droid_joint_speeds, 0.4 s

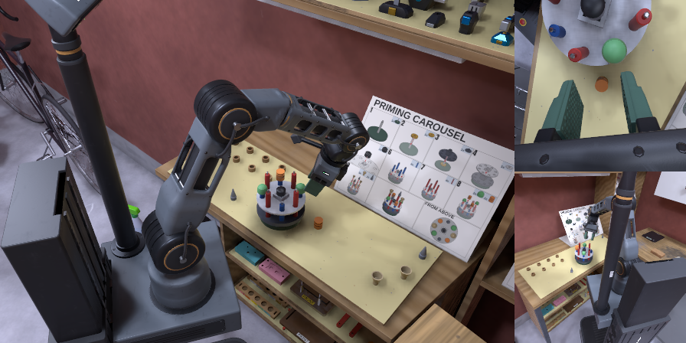R joints -12 20 101 16 76 37, 437 129 156, -33 21 -92, 53 85 0, 42. Torso joints 531. Base. Camera 79 -675 922, 19 74 -64, 97 -26 -2

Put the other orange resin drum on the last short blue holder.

[0.14, 0.34, 0.05, 0.12, -0.27, -0.13, 0.56, 0.000, 0.000, 0.000, 0.000]
